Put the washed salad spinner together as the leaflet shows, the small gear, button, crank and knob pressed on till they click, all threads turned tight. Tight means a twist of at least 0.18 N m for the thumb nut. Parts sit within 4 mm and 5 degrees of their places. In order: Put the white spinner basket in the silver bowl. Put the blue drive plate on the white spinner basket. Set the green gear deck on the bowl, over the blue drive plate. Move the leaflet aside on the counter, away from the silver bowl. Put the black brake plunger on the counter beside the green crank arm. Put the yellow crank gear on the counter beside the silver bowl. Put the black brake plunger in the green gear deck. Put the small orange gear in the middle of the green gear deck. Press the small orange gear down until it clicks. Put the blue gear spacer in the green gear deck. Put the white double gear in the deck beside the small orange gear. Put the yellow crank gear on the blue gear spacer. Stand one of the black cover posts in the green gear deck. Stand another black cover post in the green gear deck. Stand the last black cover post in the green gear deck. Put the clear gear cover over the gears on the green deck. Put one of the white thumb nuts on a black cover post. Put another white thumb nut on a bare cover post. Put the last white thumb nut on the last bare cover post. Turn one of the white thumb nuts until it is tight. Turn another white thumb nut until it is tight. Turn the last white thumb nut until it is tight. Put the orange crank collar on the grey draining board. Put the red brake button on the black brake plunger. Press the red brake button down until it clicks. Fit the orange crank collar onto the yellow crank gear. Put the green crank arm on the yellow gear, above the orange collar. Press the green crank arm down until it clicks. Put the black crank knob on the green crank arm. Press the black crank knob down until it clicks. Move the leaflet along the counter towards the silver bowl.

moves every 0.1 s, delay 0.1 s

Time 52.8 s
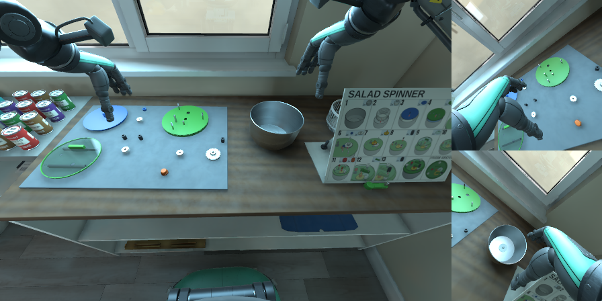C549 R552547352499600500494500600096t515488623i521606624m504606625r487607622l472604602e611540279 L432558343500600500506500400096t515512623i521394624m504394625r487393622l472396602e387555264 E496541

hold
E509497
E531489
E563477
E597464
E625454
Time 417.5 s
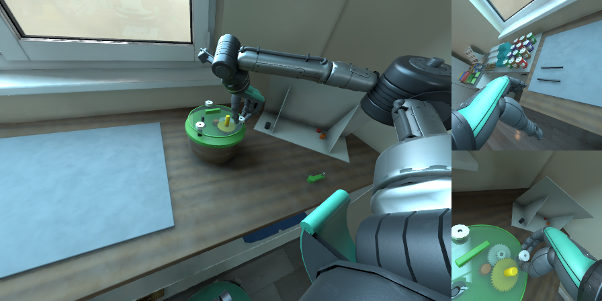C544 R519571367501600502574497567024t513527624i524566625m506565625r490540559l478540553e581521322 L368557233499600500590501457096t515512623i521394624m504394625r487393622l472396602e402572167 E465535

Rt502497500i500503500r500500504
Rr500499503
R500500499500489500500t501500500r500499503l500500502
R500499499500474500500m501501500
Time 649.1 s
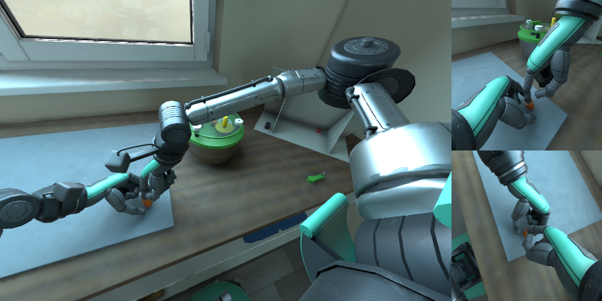C544 R473596302528589464421543543000t533578595i529610621m505540564r490538559l478538554e559518329 L457604306560580497492502400022t515479624i515428625m506457574r490460566l479461560e409588204 E465535

hold
hold
Lt500496500i500503500
L501500500t500494500i500504500
Ri500500499 Lt500494500i500505500
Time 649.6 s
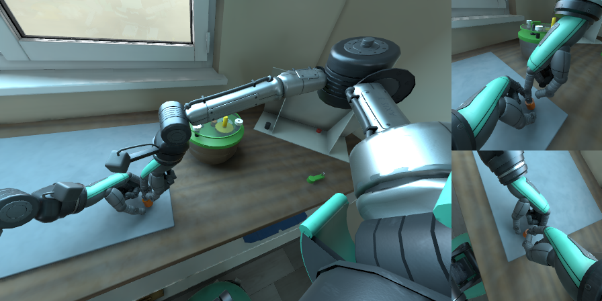C544 R473596302528589464421543543000t533578595i529609622m505540564r490538559l478538554e559518329 L457604306560580497492502400020t515478624i515429625m506457574r490460566l479461560e409588204 E465535

Ri500501499 Lt500495500i500505500
Lt500496500i500505500
Ri500501500 L500499499t500496500i500505500
Ri500499500 Lt500496500i500505500
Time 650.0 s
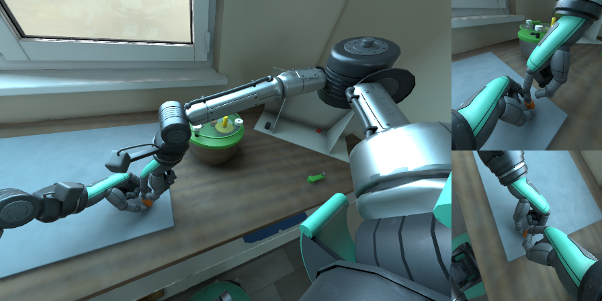C544 R473596302528589464421543543000t533578595i529610621m505540564r490538559l478538554e559518329 L457604306560580497492502400011t515471624i515434625m506457574r490460566l479461560e409588204 E465535

Ri500499500 Lt500496500i500501500
Ri500501500 Lt500495498i501506498
Ri500501500 Lt501482494i503519494m500500498r500500498l500499498
Lt503471488i505531487m500500497r500500497l501500497
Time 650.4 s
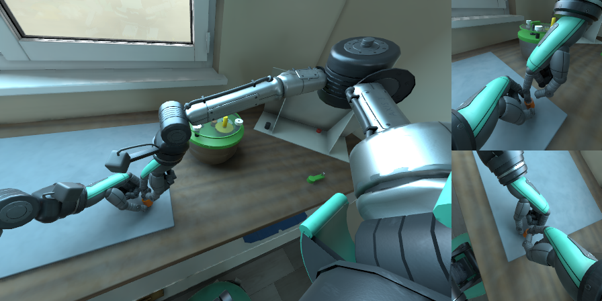C544 R473596302528589464421543543000t533578595i529610621m505540564r490538559l478538554e559518329 L457604306560580497492502400008t515469624i515436625m506457574r490460566l479461560e409588204 E465535

Lt504468485i506533484m500500497l501499497
Lt504467485i506533484m500500497r500500497l501499497
Ri499501500 Lm500500497r500500497
Lt504472488i505530486m500500497l500500498
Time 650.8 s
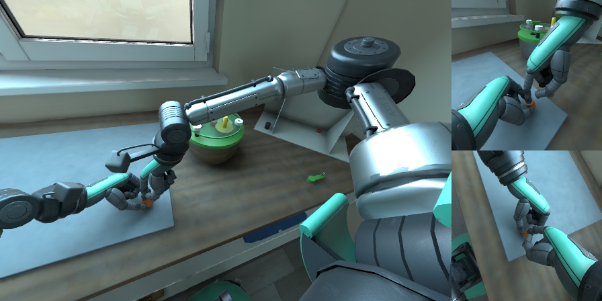C544 R473596302528589464420543543000t533578595i529608622m505540564r490538559l478538554e559518329 L457604306560580497492502400004t514466623i515438625m506456570r490460562l479460556e409588204 E465535

Ri499502500 Lt504480492i504522491m500500497r500500497l500500498
Lt503487496i502515495m500500497l500500498
Ri499503499 Lm500500497r500499497l500499498
Lm500500497r500499497l500499498
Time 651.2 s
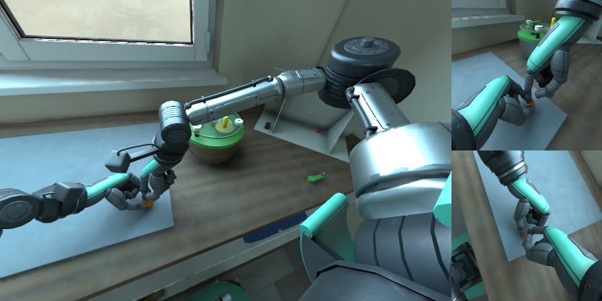C544 R473596302529589464420543543000t533578595i529609622m505540564r490538559l478538554e559518329 L457604306560580497492502400005t515467624i515438625m506456567r490460559l479460553e409588204 E465535

R500498500 Lm500500497l500499498
R499497501
R499496501i499503499 Lm500499498r499499499
R499495501
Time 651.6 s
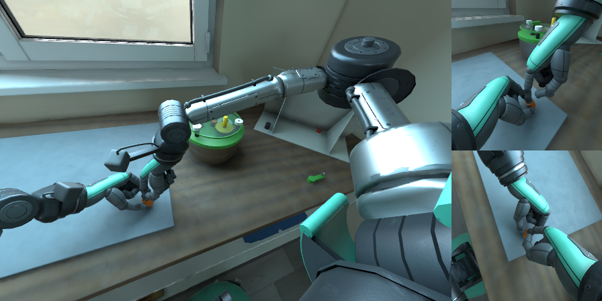C544 R472595302529589464421543543000t533578595i529609622m505540564r490538559l478538554e559518329 L457603306560580497492502400005t515467624i515437625m506456563r490459557l478459551e409588204 E465535

R499494502i499503498 Lt502482494i503519493r499498499
R499493502i499503498 Lt502484495i503517494
R499493502 Lt502486496i503516495
R498492502
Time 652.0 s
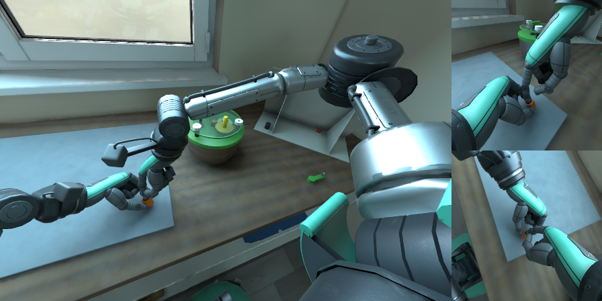C544 R472593303529589464420543543000t533578595i528611621m505540564r490538559l478538554e559518328 L457604306560580497492502400006t516467624i515438625m506455563r490457556l478459551e409588204 E465535

R498491502i501500500
R498490501i501498501
R499490501
R499491502
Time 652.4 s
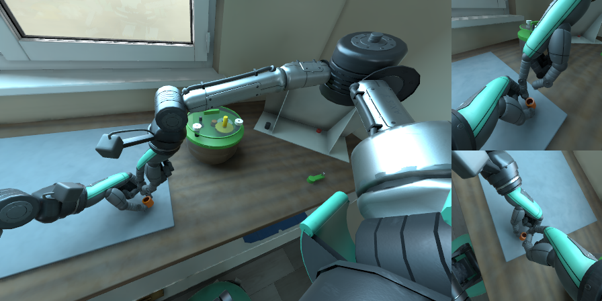C544 R471589303528589464421543543000t533578595i529611620m505540564r490538559l478538554e559517328 L457604306560580497492502400006t516468624i516438625m506455562r490457556l478459551e409588204 E465535

R499494502
hold
hold
hold
R503496500
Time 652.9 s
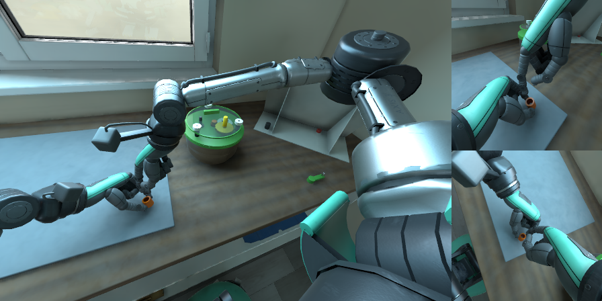C544 R471587304528589464421543543000t533578595i529610621m505540564r490538559l478538554e560516328 L457604306560580497492502400006t516468624i516438625m506455562r490457556l478459551e409588204 E465535

R506493501
R509488502 L501499500502500503500
R511486503 L502499500503500506500
R513482504e516494494 L502499499504500510500
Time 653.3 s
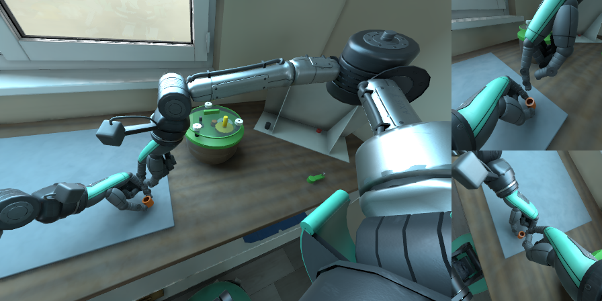C544 R474584305528589464421543543000t533578595i529610621m505540564r490538559l478538554e562516327 L457604306558582498492503400006t516468624i516438625m506455562r490457556l478459551e409588204 E465535

R515481504 L502499499505500512500
R514482504 L502499499505500512500t503484495i502514495
R512484504 L502498499505500512500
R509488503 L502501499503500510500
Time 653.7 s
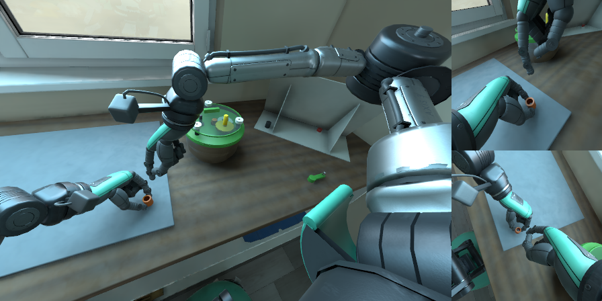C544 R480576306528589464421543543000t533578595i529610621m505540564r490538559l478538554e570513325 L458602306544590504491509401006t516468624i516438625m506455562r490457556l478459551e408587203 E465535

R507491502 L502502499502500507500
R504495501 L500502500
L500502500
L500502500
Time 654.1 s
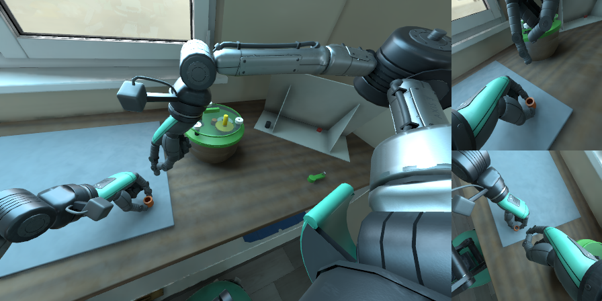C544 R482573307528589464421543543000t533578595i529610621m505540564r490538559l478538554e573513323 L458603305536593506491510401006t517468624i516438625m506455562r490457556l478459551e408587204 E465535

hold
hold
L500501500t502483494i502516494
L500502500t501481494i502518494
Lt502478492i503521492
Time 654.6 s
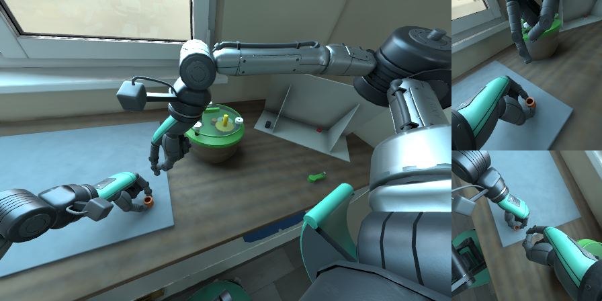C544 R482573307529589464421543543000t533578595i529610621m505540564r490538559l478538554e573513323 L458604306536593506490510401006t517468624i516438625m506455562r490457556l478459551e408587204 E465535

Lt502474490i504524490
Lt502472488i505527488
Lt503469486i505530485
L500502500t504467485i501532484
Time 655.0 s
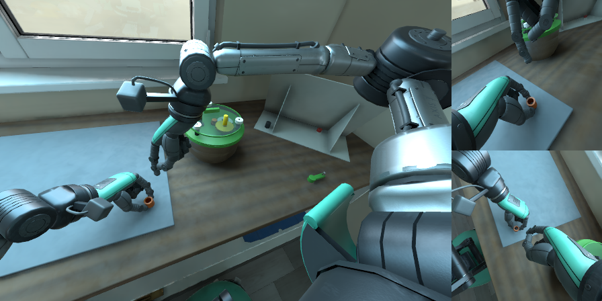C544 R482573307529589464421543543000t533578595i529610621m505540564r490538559l478538554e573513324 L458604305536593506490510401005t517467624i519439625m506455562r490457556l478459551e408587204 E465535

Li504531484
L500500500t502475490i504524490
Lt500491497i501508497
Lt500501500i498500500
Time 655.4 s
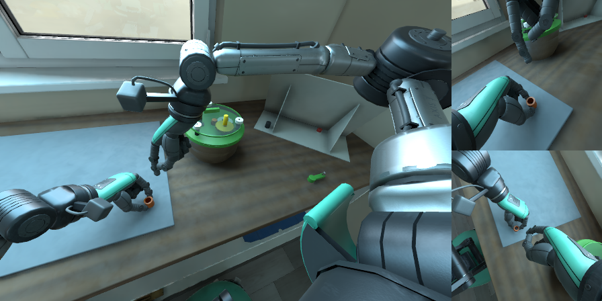C544 R482573307529589464421543543000t533578595i529610621m505540564r490538559l478538554e573513323 L458604305536593506490510401005t517467624i522439626m506455562r490457556l478459551e408587203 E465535

R500499500 Lt500502500i493499499
Lt501502500i498499499
Lt500503500i499499499
Lt499507500i499495500m500500502r500501501l500501501
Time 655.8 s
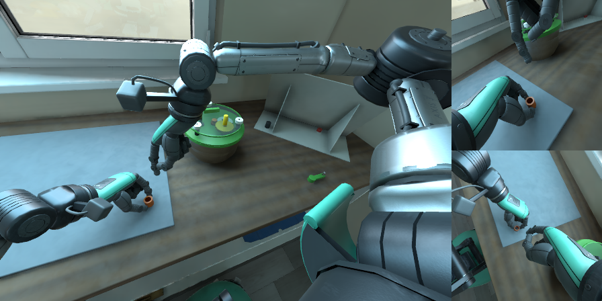C544 R482573307529589464421543543000t533578595i529610621m505540564r490538559l478538554e573513323 L458604305536593506491510401008t517469624i516436625m506455562r490457556l478459551e408587203 E465535

L501500500t498511500i499492500m500501506r500501502l500501504
Lt498512501m500501509r500502506l500501503
Lt498511501i500497500m500501507r500501504l501501506
Lt498509501m500500506r501503504l501501504
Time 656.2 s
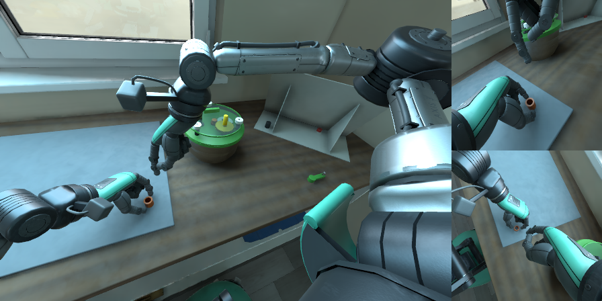C544 R482573307529589464421543543000t533578595i529610621m505540564r490538559l478538554e573513323 L458604306536593506491510401018t516475623i515428625m506457569r490459560l478460554e408587204 E465535

L498496499t498509501m500500502r500502503l501501504
L496489499m500500502r500501503
L492479499t498503501r500500502
L489472498t500496500m500500502l500500501
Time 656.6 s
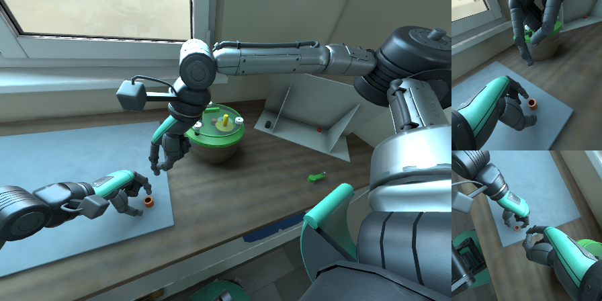C544 R482573307529589464421543543000t533578595i529610621m505540564r490538559l478538554e573513323 L457601305536593506490510401026t514484625i515428625m507457573r490461564l479461559e407586204 E465535

L481468494t501494500r500499501
L473465489500498501500r500499501
L467463484499494502500r500499501
L463463481498491502500r500499501
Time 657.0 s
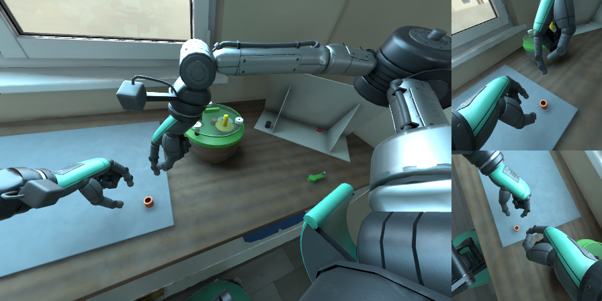C544 R482573307529589464421543543000t533578595i529610621m505540564r490538559l478538554e573513323 L448587302535593507493511401021t515479625i515428625m507457574r490460565l478461560e402581203 E465535

L462464480497488502500
L461465479496485503500r500500501
L463470477495483504500e485475482
L464476475495482504500e487476479
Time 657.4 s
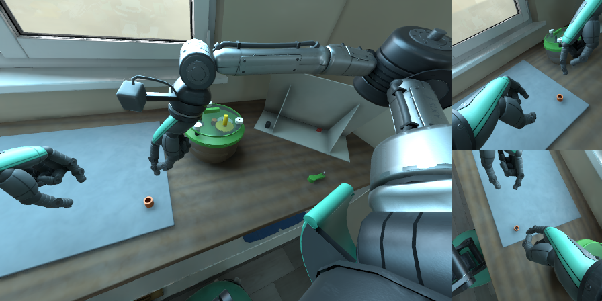C544 R482573307529589464421543543000t533578595i529610621m505540564r490538559l478538554e573513323 L432573294530595509511506401021t515478625i515428625m507457574r490460566l478461560e395573197 E465535

L466481473495482504500
L468487472495482504500
L470489472495482504500
L471492472495482504500
